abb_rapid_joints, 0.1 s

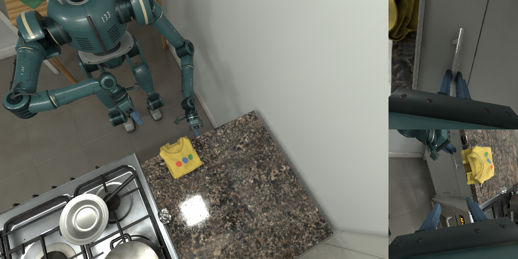R joints 93 23 -97 115 -127 74 5, 474 9 214, 57 21 -80, 81 -1 58, 60. L joints 25 31 -39 76 -16 -16 -31, 646 230 36, 94 -18 -30, -30 4 -95, 12. Torso joints 370. Base. Camera 924 49 1124, -30 17 -94, 44 90 2
T_ROB_R: MoveAbsJ [92.5,23.1,-96.7,114.7,-127.0,74.0,5.5], vmax, fine, tool0;
T_ROB_R: g_MoveTo 60.5;
T_ROB_L: MoveAbsJ [24.5,30.5,-38.9,76.3,-16.4,-15.7,-30.6], vmax, fine, tool0;
T_ROB_L: g_MoveTo 12.4;
Set_torso [370.4];
Set_base [0.0,0.0,0.0];

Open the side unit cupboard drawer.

T_ROB_R: MoveAbsJ [92.6,23.1,-96.7,114.9,-127.1,74.1,5.6], vmax, fine, tool0;
T_ROB_L: MoveAbsJ [23.5,31.3,-38.8,78.1,-16.6,-16.6,-30.8], vmax, fine, tool0;
T_ROB_L: g_MoveTo 8.0;
Set_base [0.1,0.0,0.0];
